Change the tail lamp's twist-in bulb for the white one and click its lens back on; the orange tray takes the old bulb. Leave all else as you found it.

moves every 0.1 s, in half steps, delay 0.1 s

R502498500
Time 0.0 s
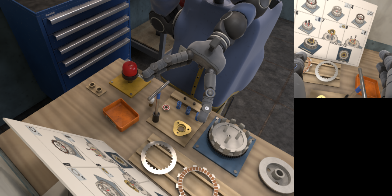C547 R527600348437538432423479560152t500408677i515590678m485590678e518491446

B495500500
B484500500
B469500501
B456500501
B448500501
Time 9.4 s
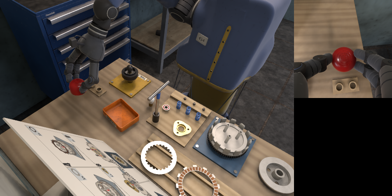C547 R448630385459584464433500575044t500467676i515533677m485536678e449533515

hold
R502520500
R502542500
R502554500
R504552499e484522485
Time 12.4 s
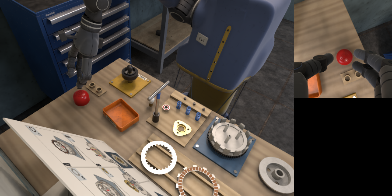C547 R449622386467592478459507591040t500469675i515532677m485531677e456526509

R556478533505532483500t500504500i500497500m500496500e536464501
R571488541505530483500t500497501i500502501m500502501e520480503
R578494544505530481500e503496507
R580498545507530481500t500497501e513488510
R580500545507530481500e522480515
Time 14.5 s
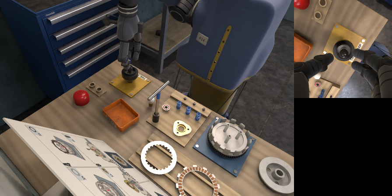C547 R491622410500600500527500596040t500468677i515530678m485530678e461520515

hold
R504514499t500501499e494506499
R504528499t500506498i500496499m500496499e489514494
R502532500t500504500i500497500m500497500e485518494
R502526500t500503501i500496501m500496501e484516496
R502514500t500502501i500497501m500497501e488510498
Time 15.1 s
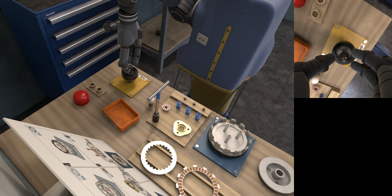C547 R491628410500600500527500596033t500472676i515528677m485528677e459521514

Rt500503499i500498499m500498499e494504501
Rt500513496i500491497m500491497
Rt500503499i500497499m500497499
Rt500507498i500494499m500494499
Rt500495502i500499502m500499502
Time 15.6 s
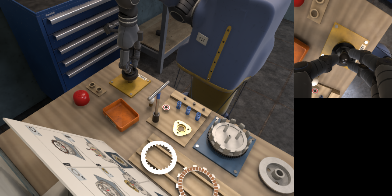C547 R491629410500600500527500596019t500480675i515521676m485522676e458522514

hold
Ri500498501m500498501
Ri500496500m500496500
Ri500495500m500495500
Ri500495500m500501500
Rt500504499i500497499m500496499
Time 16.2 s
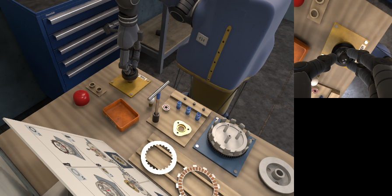C547 R491629410500600500527500596019t500476676i515517678m485519679e458522514

Rt500512496i500491496m500490496
Rt500520492i500485493m500484493
Rt500518492i500485493m500484493
Rt500517493i500484494m500483494
Rm500484494
hold
Rt500517493
hold
R504496499500498500500
R504496501500486500500
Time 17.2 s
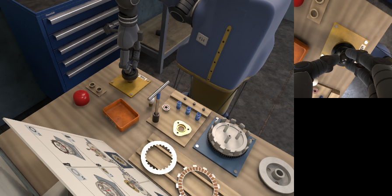C547 R491629410500600500527500596010t500482675i515515677m485515677e458522514

R504498501500470500500
R504496501500442500500
R506496501500416500500e509490507
R506498501500406500500
R506496503500404500500e513486508
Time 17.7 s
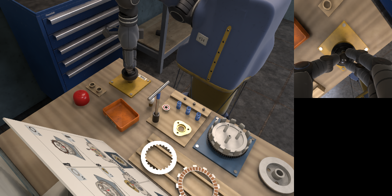C547 R492629410500600500486500599010t500482675i515514677m485515677e460521514

R504496503500404500500
R504498503500404500500e513488510
R504498503500404498500
R504498503500404500500e511488510
R502498502500418500500e495500505
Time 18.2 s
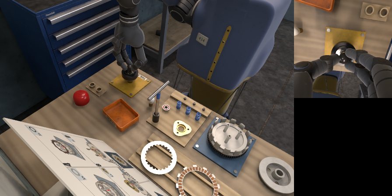C547 R492629410500600500413500550010t500482675i515514677m485515677e464517515

R504498503500438500500e478518501
R502498502500462500500
R502498502500484500500
hold
hold
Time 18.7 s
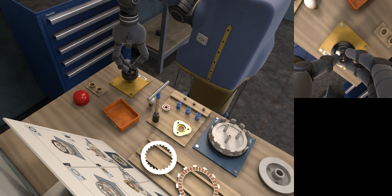C547 R492629411500600500400500502010t500482675i515514677m485514677e463517516

R502488498
R502476498
R505460497500502500500
R503452492500506500500
R500460476500518500500
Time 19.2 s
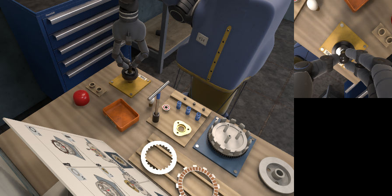C547 R492624410500600500400500503010t500482675i515514677m485514677e464516517

R496476459502528500500
R494492448502534500500
R494496446500536502500
R493498450500538502500
R495498453500538502500
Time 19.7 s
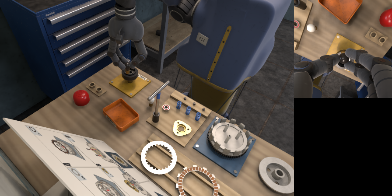C547 R490619400500600500404500528010t500482675i515514677m485514677e467515508

R495498453498536502500e502508458
R495498451498536500500t500518492i500484493m500486495e504508458
R495496451498538500500
R495498451500536502500
R493498450500536502500
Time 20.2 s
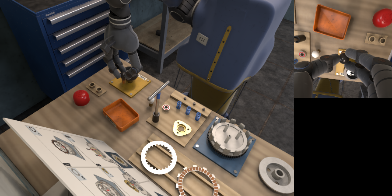C547 R488619387501600500420500560010t500482675i515514677m485515677e469517496

R496498449500536502500
R493504450498536500500
R495512451498536500500
R494532457500532502500
R498548463500526502500
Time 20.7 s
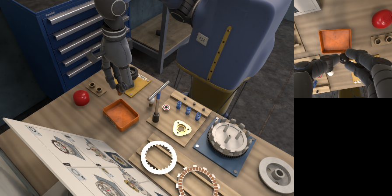C547 R485620373501600500445500583010t500482675i515514677m485515677e470521482

R499550480498514502500
R501538494498506500500
R502520500
hold
R504498501
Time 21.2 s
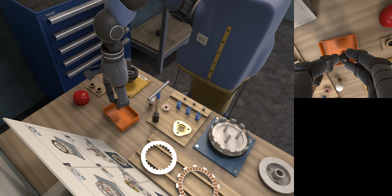C547 R484631368501600500456500590010t500482675i515514677m485515677e466528476

hold
hold
hold
R504514501e499504494
R504528501500498502500e493512493
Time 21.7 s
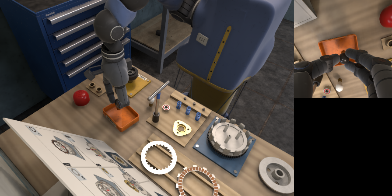C547 R484631368501600500456500590010t500482675i515514677m485515677e466528476

R502532500e487518492
R502526502
R502518502
R504512501
hold
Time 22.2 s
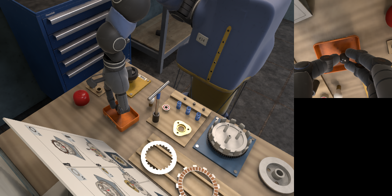C547 R484639368500600500455500589010t500482675i515514677m485515677e464530475

hold
R502502500
hold
R502498500
hold
hold
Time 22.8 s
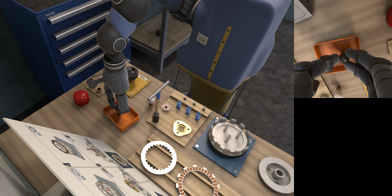C547 R484639368500600500455500589010t500482675i515514677m485515677e463531475

hold
Rt500516493i500486494m500488495
Rt500507498i500494498m500495499
R504500501t500499500i500501500m500501500
Rt500498500i500502500m500502500
Rt500497500i500503500m500503500
Rt500496500i500504500m500504500
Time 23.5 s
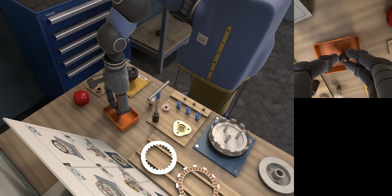C547 R485639368500600500455500589013t500480675i515516678m485516678e463531475

Rt500492500i500511500m500511500
Rt500493501i500512500m500512500
Rt500496501i500507500m500507500
hold
R502496500t500498501i500501501m500501501
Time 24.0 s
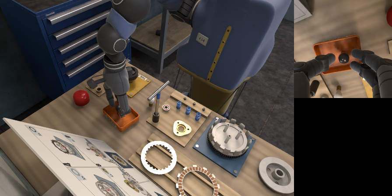C547 R485640368500600500455500589033t500472676i515527678m485527678e463531475

R502480500
R504456501t500497500i500503500m500503500
R510438503500508500500t500497500
R517430507500516500500e530462513
R527448510500524500500i500501500m500501500e538458514
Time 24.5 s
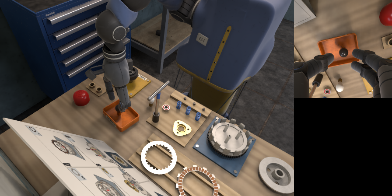C547 R485630369500600500459500591038t500469677i515530678m485530678e466528477

R534472513500532500500e523476510
R536494516502538500500
R534498515500538500500
R534500515500538500500e491504503
R536498516500538500500e511486506
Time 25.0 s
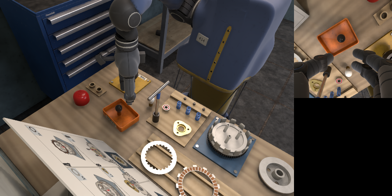C547 R494625372500600499489501599040t500468677i515530678m485530678e470522480

R538496514500536500500e513486506
R538496516500536500500e502498502
R532498515500538500500
R532500515500536498500
R534500515500536498500
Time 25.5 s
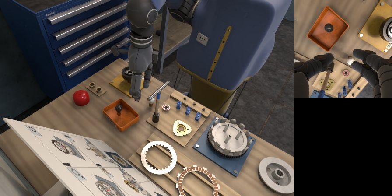C547 R503625376499600500525501597040t500468677i515530678m485530678e471520481

R538500514500536500500
R536504514500536500500
R534512513502532500500
R524522512502522500500e491514491
R516528504500514500500e489514492
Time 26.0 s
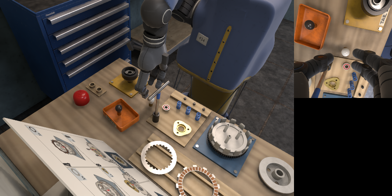C547 R512627380499600500554500584040t500468677i515530678m485530678e468523480

R508520503
hold
R502498500
hold
Rt500503500i500498500m500498500
R502508498t500504499
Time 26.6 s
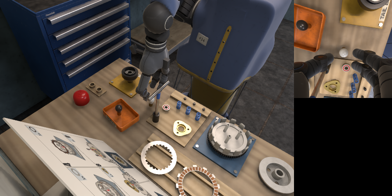C547 R512631380499600500557500582039t500468677i515530678m485530678e467524479

R502518498500500498500t500502500i500499500m500499500
R502526498t500505499i500497500m500497500
R502526500t500511497i500491498m500491498
R502524500t500501500i500499500m500499500
R502522500t500497501
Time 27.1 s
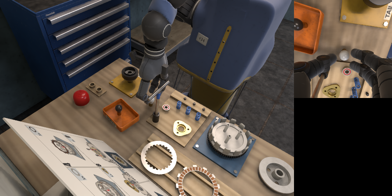C547 R512637380500600500557500582024t500477675i515524677m485524677e465528477

R502514500t500494502
hold
hold
Rt500505500i500496500m500496500
hold
Rt500505500i500496500m500496500
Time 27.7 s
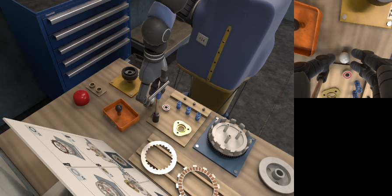C547 R512640380500600500557500582031t500473677i515527678m485527678e464529476

Rt500505500i500496500m500496500
Rt500505500i500496500m500496500
Rt500505500i500496500m500496500
Rt500505500i500496500m500496500
Rt500505500i500496500m500496500
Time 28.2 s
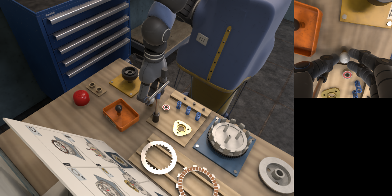C547 R512640380500600500557500582016t500481676i515520678m485520678e464529476

Rt500499500i500501500m500496500
Rt500506497i500496498m500496498
R504498501t500515493i500489496m500490496
Rt500519492i500487495m500488495
Rt500514494i500489496m500490496
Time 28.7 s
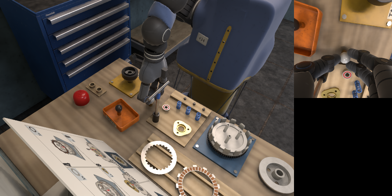C547 R512640380500600500557500582010t500485676i515518677m485517677e464529476

R502490500500498500500t500514494i500488496
R502470500500490500500m500489496
R502448500500482502500e522470517
R502426502500474502500t500515494i500487496e531458525
R497420510500468500500t500515493i500487495e527458533
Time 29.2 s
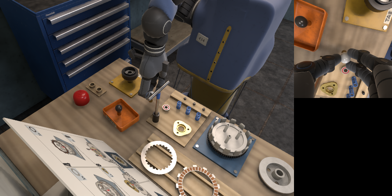C547 R512632380500600500549500587010t500485676i515518677m485517677e466526479

R486432524502466500500t500517492i500485494m500487495
R473452542502464500500t500519491i500483494m500485495
R460474561500464500500m500485494
R450490573500464500500
R448496577500464500500t500519491i500483493m500488495e475500583
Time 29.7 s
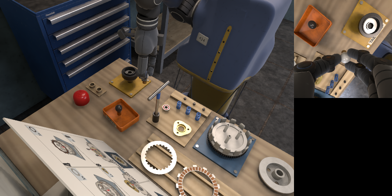C547 R505619391500600500518500598008t500485676i515518678m485515677e468518493

R450498575502464500500
R455500570502466502500
R463510557502474502500
R479522533502486500500
R494526513502494500500
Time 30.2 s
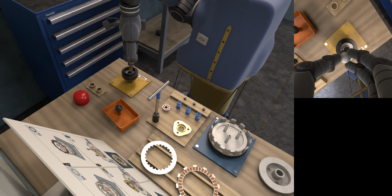C547 R492621409500600500489500599008t500485676i515518678m485515677e462519514

R502514502
R504502501
hold
hold
R502502500
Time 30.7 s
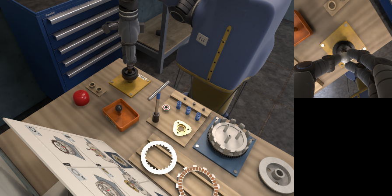C547 R492624410500600500487500599008t500485676i515518678m485515677e460521514

R504508501e496502501
R504510501
R504510501
R502510498
R502508498
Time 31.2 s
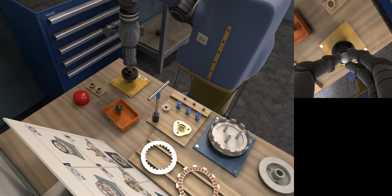C547 R492627410500600500488500599008t500485676i515518678m485515677e459521514

R502506498
R502506498
R502504498498512500500
R502502500498528500500
R500502500500554500500e490512498
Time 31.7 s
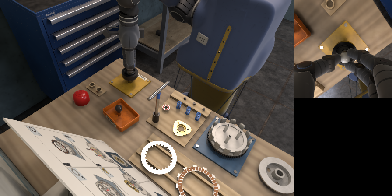C547 R492628409500600500494500600008t500485676i515517677m485514676e458522513

R500500500500580500500
R500500500500592500500e484518500
R498500502500596500500
R500500502500598502500e484516500
R500498502500594502500e488512500
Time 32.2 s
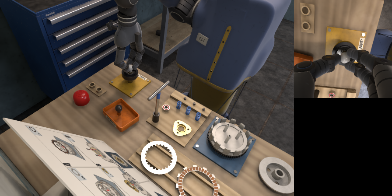C547 R491628410501600500565499576008t500485676i515517677m485514676e455526513

R502498502500582502500e507490507
R502498502500568500500e513484510
R502498502500552500500
R502498502500540502500
R502498500500534502500
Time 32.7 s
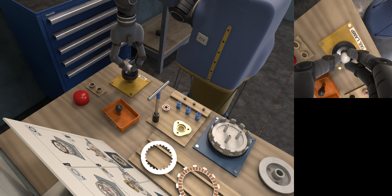C547 R490629410501600500598499521008t500485676i515517677m485515676e456524513

R504498501500530500500
R504498501500528500500e497504504
R504498501500526502500e509490505
R504498501500498500500e496504501
Re488512498
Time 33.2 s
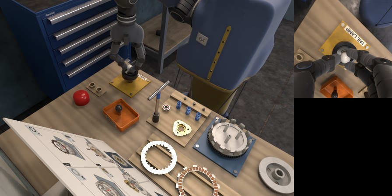C547 R490628410500600500600500497008t500485676i515516677m485515676e456524514

Rm500490496
hold
hold
R504496501e504496503
R504494501e509488505
Re513486506
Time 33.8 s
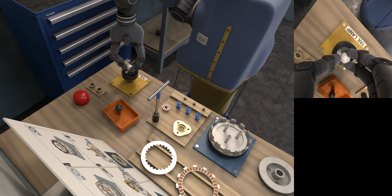C547 R490628410501600500600499503008t500485676i515517677m485515676e456525514

Re513486506
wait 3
Rt500511495i500492497m500495498
R504496501t500499500i500499500m500499500
Rt500498500i500501500m500501500
R504494501t500498500i500503500m500503500
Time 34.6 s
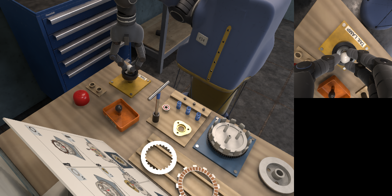C547 R490628410501600500600499503010t500483676i515517677m485515677e459522515

R502484500502494502500t500497500i500504500m500504500
R502472500501484504500t500491500i500509500m500510501
R504458499503476509500t500483500i500517500m500519501
R502452498504470511500t500477500i500523500m500525501e545462495
R497456493504468511500t500476500i500524501m500525501e548462493
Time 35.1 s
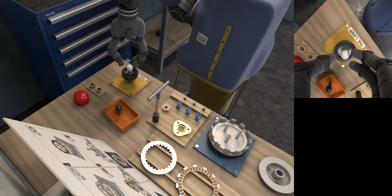C547 R490622410496600501599503516037t500470677i515530678m485529678e463518514

R489466490504466511500i500515500m500516500
R482478487504464511500i500508500
R476490484506464511500
R472494482504466513500
R472496482504466513500e523486483
